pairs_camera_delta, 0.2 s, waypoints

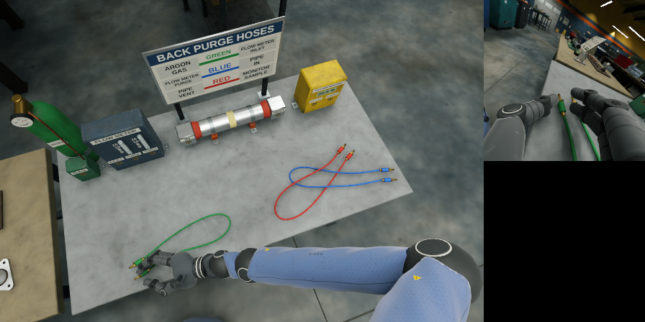R -299 362 879, -93 23 28, -26 -96 -6, 20, tips 0 -22 177, 15 21 178, -15 21 178. Base. Camera 992, -1 -38 -92

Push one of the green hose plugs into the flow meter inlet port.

position x=-5 y=-1 z=+3 grip=+1 thumb thumb_x=+0 thumb_y=+0 thumb_z=+0 index index_x=+0 index_y=+0 index_z=+0 middle middle_x=+0 middle_y=+0 middle_z=+0 | base forward=+0 left=+0 turn_left=+0.0
